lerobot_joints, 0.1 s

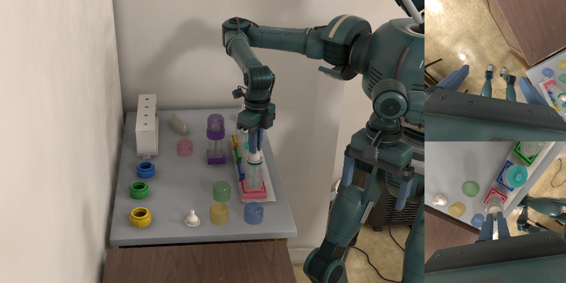R joints 86 72 -90 129 -93 88 -36, 346 -281 157, 0 0 -100, -100 -5 0, 11. L joints 102 34 -87 90 -79 100 -122, 486 144 291, 0 0 -100, 0 -100 0, 110. Torso joints 409. Base. Camera 1387 555 962, -62 -60 -51, -69 72 0
{"right_j1.pos": 86.4, "right_j2.pos": 72.5, "right_j3.pos": -90.0, "right_j4.pos": 128.7, "right_j5.pos": -93.2, "right_j6.pos": 87.9, "right_j7.pos": -36.4, "right_grip.pos": 10, "left_j1.pos": 102.4, "left_j2.pos": 33.6, "left_j3.pos": -86.6, "left_j4.pos": 90.3, "left_j5.pos": -79.5, "left_j6.pos": 100.1, "left_j7.pos": -122.0, "left_grip.pos": 100, "t1.pos": 408.6, "forward.pos": 0.0, "left.pos": 0.0, "turn_left.pos": 0.0}

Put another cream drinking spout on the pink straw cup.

{"right_j1.pos": 85.5, "right_j2.pos": 72.4, "right_j3.pos": -90.5, "right_j4.pos": 128.6, "right_j5.pos": -94.3, "right_j6.pos": 87.0, "right_j7.pos": -36.3, "right_grip.pos": 9, "left_j1.pos": 102.4, "left_j2.pos": 33.5, "left_j3.pos": -86.7, "left_j4.pos": 90.2, "left_j5.pos": -79.5, "left_j6.pos": 100.1, "left_j7.pos": -122.1, "left_grip.pos": 100, "t1.pos": 408.7, "forward.pos": 0.0, "left.pos": -0.3, "turn_left.pos": 0.0}
